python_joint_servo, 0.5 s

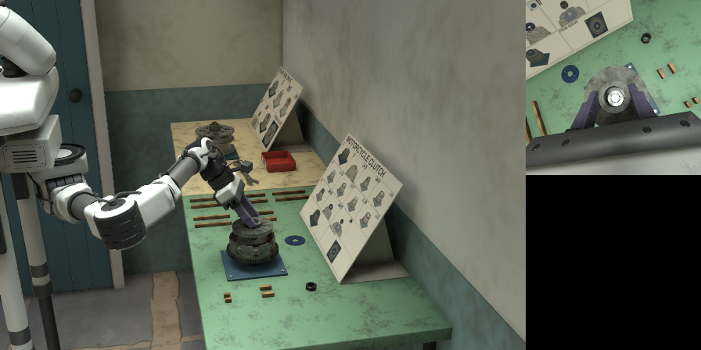R joints 70 97 -78 131 69 -87 -101, 714 -53 137, 56 -15 -82, -27 -96 -1, 48. Torso joints 614. Base. Camera 483 -1480 848, 17 91 -38, 98 -18 -1
arm.servo_j([1.217, 1.695, -1.364, 2.293, 1.200, -1.512, -1.770])
arm.gripper.move(0.048)
torso.move(0.614)
base.move(0.000, 0.000, 0.000)

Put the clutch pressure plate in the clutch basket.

arm.servo_j([1.217, 1.688, -1.380, 2.300, 1.185, -1.502, -1.769])
arm.gripper.move(0.034)
